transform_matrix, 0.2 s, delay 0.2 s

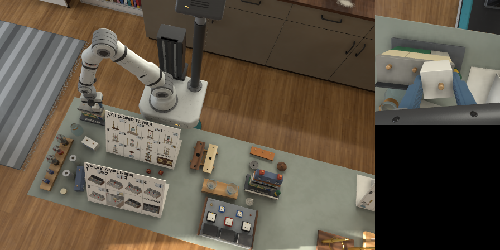R 164 -379 914, 0 0 -100, -21 98 0, 43. Base. Camera 824 285 2474, -39 -7 -92, -24 97 3
matrix: -0.978 -0.208 0.000 0.164 -0.208 0.978 -0.001 -0.379 0.000 -0.001 -1.000 0.914; gripper: 0.043
base: 0.000 0.000 0.000

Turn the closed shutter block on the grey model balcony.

matrix: -0.709 -0.705 0.001 0.166 -0.705 0.709 0.000 -0.378 -0.001 0.000 -1.000 0.914; gripper: 0.033
